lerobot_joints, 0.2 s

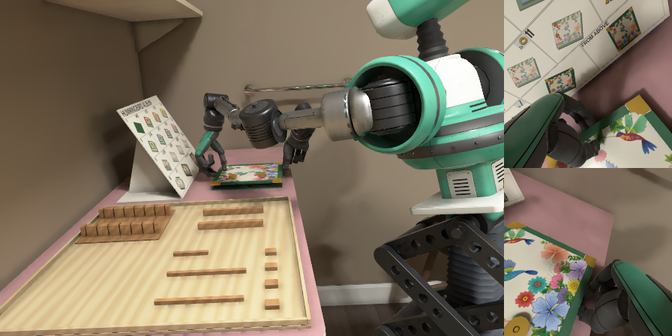R joints 81 10 -76 98 26 -110 123, 547 46 24, 21 20 -96, 69 -72 0, 5, tips 15 33 124, 16 61 125, 6 43 75, -10 40 66, -21 39 59. L joints 94 20 -66 47 57 -91 66, 700 191 33, -29 -30 -91, -66 -63 42, 21, tips 15 -29 124, 23 -65 126, 6 -65 125, -10 -40 66, -21 -39 59. Torso joints 143. Base. Camera -362 981 385, 73 -64 -26, -67 -74 -7
{"right_j1.pos": 80.6, "right_j2.pos": 10.5, "right_j3.pos": -76.3, "right_j4.pos": 98.3, "right_j5.pos": 26.0, "right_j6.pos": -110.0, "right_j7.pos": 123.0, "right_grip.pos": 5, "right_thumb_x.pos": 14.6, "right_thumb_y.pos": 32.6, "right_thumb_z.pos": 123.9, "right_index_x.pos": 15.5, "right_index_y.pos": 60.9, "right_index_z.pos": 124.8, "right_middle_x.pos": 6.5, "right_middle_y.pos": 43.4, "right_middle_z.pos": 74.6, "right_ring_x.pos": -10.0, "right_ring_y.pos": 40.1, "right_ring_z.pos": 65.8, "right_little_x.pos": -21.0, "right_little_y.pos": 38.5, "right_little_z.pos": 59.1, "left_j1.pos": 94.2, "left_j2.pos": 20.1, "left_j3.pos": -66.1, "left_j4.pos": 46.6, "left_j5.pos": 57.4, "left_j6.pos": -91.4, "left_j7.pos": 66.2, "left_grip.pos": 22, "left_thumb_x.pos": 15.0, "left_thumb_y.pos": -29.1, "left_thumb_z.pos": 124.2, "left_index_x.pos": 23.3, "left_index_y.pos": -65.1, "left_index_z.pos": 125.6, "left_middle_x.pos": 6.4, "left_middle_y.pos": -65.2, "left_middle_z.pos": 125.2, "left_ring_x.pos": -9.8, "left_ring_y.pos": -40.1, "left_ring_z.pos": 65.8, "left_little_x.pos": -21.0, "left_little_y.pos": -39.2, "left_little_z.pos": 59.4, "t1.pos": 142.5, "forward.pos": 0.0, "left.pos": 0.0, "turn_left.pos": 0.0}

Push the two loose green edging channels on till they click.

{"right_j1.pos": 81.6, "right_j2.pos": 11.2, "right_j3.pos": -77.4, "right_j4.pos": 99.2, "right_j5.pos": 27.2, "right_j6.pos": -109.6, "right_j7.pos": 124.4, "right_grip.pos": 4, "right_thumb_x.pos": 20.4, "right_thumb_y.pos": 33.3, "right_thumb_z.pos": 124.0, "right_index_x.pos": 15.8, "right_index_y.pos": 61.1, "right_index_z.pos": 125.0, "right_middle_x.pos": 6.4, "right_middle_y.pos": 42.9, "right_middle_z.pos": 73.8, "right_ring_x.pos": -10.0, "right_ring_y.pos": 40.2, "right_ring_z.pos": 65.7, "right_little_x.pos": -20.6, "right_little_y.pos": 38.6, "right_little_z.pos": 59.1, "left_j1.pos": 94.5, "left_j2.pos": 19.5, "left_j3.pos": -66.1, "left_j4.pos": 45.2, "left_j5.pos": 57.7, "left_j6.pos": -91.1, "left_j7.pos": 65.4, "left_grip.pos": 6, "left_thumb_x.pos": 15.0, "left_thumb_y.pos": -27.1, "left_thumb_z.pos": 124.2, "left_index_x.pos": 22.4, "left_index_y.pos": -59.1, "left_index_z.pos": 123.6, "left_middle_x.pos": 5.5, "left_middle_y.pos": -57.9, "left_middle_z.pos": 122.5, "left_ring_x.pos": -9.8, "left_ring_y.pos": -40.1, "left_ring_z.pos": 65.5, "left_little_x.pos": -21.6, "left_little_y.pos": -39.2, "left_little_z.pos": 59.5, "t1.pos": 142.9, "forward.pos": 0.1, "left.pos": 0.0, "turn_left.pos": 0.0}
